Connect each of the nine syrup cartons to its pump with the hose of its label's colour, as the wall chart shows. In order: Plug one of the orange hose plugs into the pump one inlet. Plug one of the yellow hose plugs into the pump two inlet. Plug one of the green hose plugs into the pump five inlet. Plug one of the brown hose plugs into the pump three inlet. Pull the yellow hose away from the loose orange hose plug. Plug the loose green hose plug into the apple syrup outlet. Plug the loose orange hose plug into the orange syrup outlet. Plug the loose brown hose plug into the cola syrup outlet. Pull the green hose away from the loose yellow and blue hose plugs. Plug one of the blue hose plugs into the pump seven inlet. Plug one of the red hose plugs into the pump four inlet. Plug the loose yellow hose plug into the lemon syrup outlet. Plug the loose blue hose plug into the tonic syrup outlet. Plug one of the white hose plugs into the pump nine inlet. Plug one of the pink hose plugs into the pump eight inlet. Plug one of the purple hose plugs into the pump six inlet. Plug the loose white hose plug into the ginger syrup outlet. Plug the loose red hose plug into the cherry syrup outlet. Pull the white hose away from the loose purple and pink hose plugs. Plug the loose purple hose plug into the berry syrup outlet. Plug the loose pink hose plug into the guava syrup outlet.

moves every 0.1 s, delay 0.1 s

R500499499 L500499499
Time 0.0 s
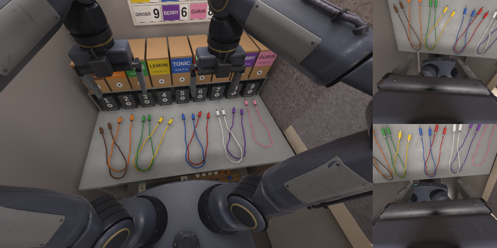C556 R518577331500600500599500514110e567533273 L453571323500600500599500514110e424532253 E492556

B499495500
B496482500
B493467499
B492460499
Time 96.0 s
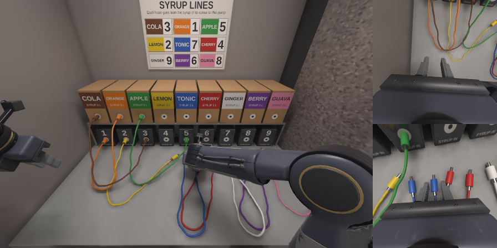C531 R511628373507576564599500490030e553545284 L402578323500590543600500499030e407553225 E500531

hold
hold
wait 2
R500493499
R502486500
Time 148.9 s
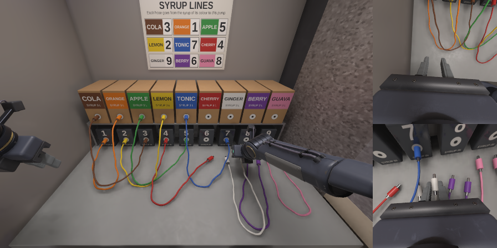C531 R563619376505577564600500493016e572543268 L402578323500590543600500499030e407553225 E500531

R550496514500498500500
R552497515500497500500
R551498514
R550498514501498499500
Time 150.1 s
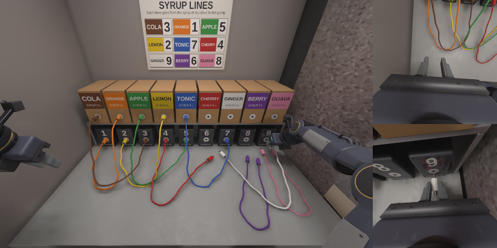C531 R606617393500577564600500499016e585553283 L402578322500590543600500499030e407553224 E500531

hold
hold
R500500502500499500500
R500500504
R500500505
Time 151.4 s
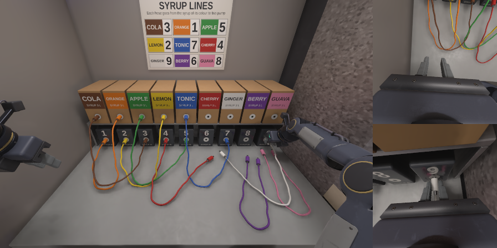C531 R606617398500577563600500500016e585556287 L402578323500590543600500499030e407553225 E500531

R500500511
R500500513
R499500512
R500500514
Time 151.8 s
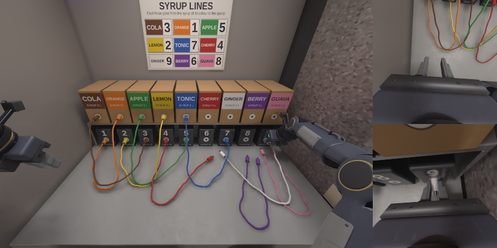C531 R606617400500578563600500500016e585557289 L402578323500590543600500499030e407553225 E500531

R500501501500500500500
R500500501502500500500
hold
hold
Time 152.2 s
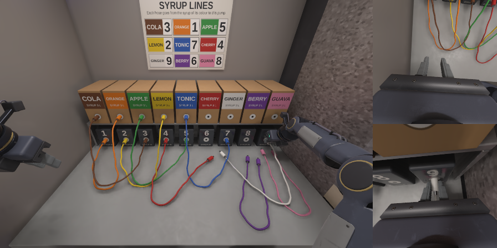C531 R606618399500578563600500500016e585556288 L402578323500590543600500499030e407553225 E500531

hold
hold
R500499500500500500500
hold
hold
hold
R500499499
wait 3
R500499499500500500513
hold
hold
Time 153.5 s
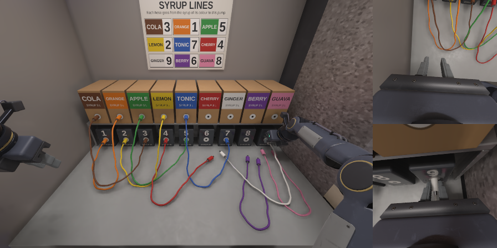C531 R606617399500578563600500500016e585556288 L402578322500590543600500499030e407553224 E500531

hold
hold
hold
R500495496502500500500
R499490492
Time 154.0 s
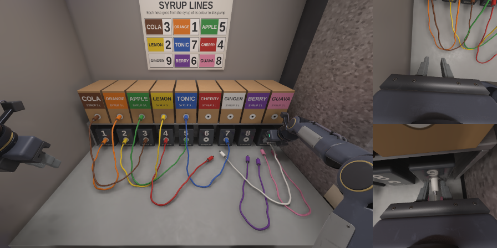C531 R606617399500578563600500500029e585556288 L402578322500590543600500499030e407553224 E500531

R495485482501501499500
R490483472501503499500
R484486465501506500500
R481493464501507500500
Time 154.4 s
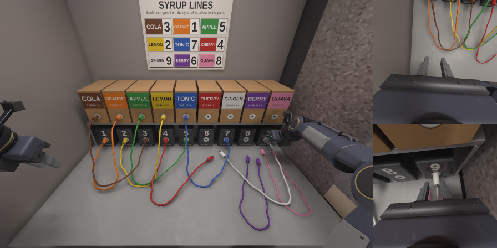C531 R604612392502576565600499498029e583551280 L402578322500590543600500499030e407553224 E500531

R482497471501506500500
R488499480500504500500
R494499490
hold
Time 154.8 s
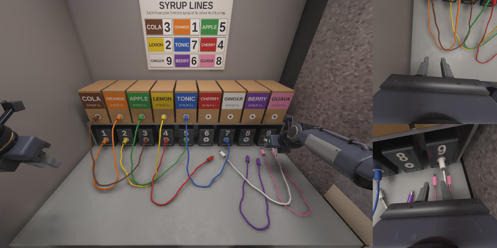C531 R598610380507575565599499489029e579545268 L402578323500590543600500499030e407553225 E500531

hold
hold
R501507504
R502515509
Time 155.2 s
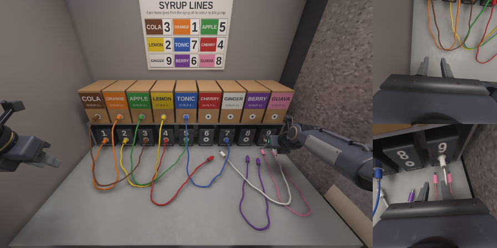C531 R597610379508576565599499489029e579545267 L402578323500590543600500499030e407553225 E500531

R503524514500500501500
R503530517499500501500
R502529515
R501522509
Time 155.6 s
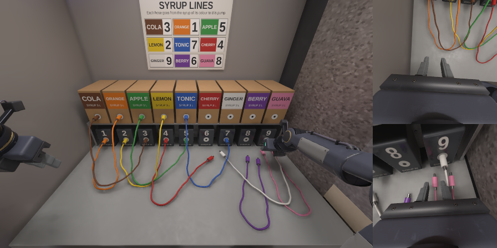C531 R598618384507576565599500489029e580548275 L402578323500590543600500499030e407553225 E500531

R501515505
R500509502
R500504500
hold
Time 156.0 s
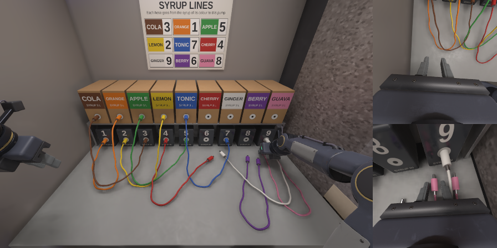C531 R598628388507577564599500489029e581550280 L402578322500590543600500499030e407553224 E500531

hold
R501499499500501500470
hold
hold
hold
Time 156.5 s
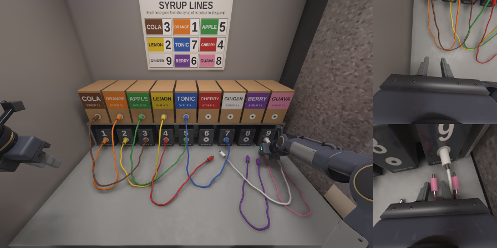C531 R598628388507577564599500489029e580550281 L402578322500590543600500499030e407553225 E500531

hold
hold
hold
hold
R500493499
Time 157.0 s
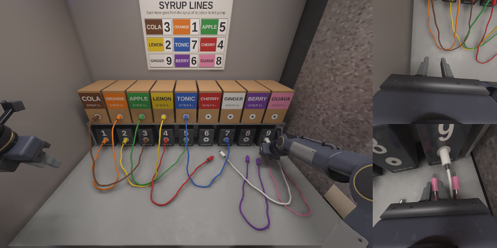C531 R598628388507577564599500488016e580550281 L402578322500590543600500499030e407553225 E500531

R498486499
R493479500500498500500
R485477500500497500500
R471481500500495500500
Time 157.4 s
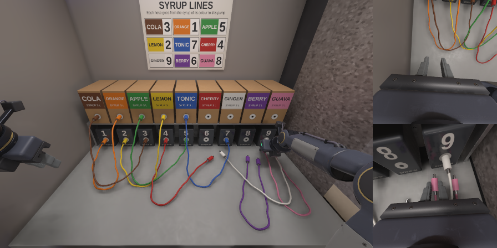C531 R596622388506577564600500490016e580549279 L402578322500590543600500499030e407553225 E500531

R461487502500493500500
R462493506500494500500
R471497509500495500500
R484500509
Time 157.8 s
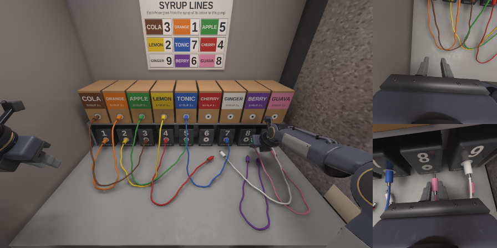C531 R584617390502577564600500497016e577548278 L402578323500590543600500499030e407553225 E500531

R495500507
R499500504
hold
hold
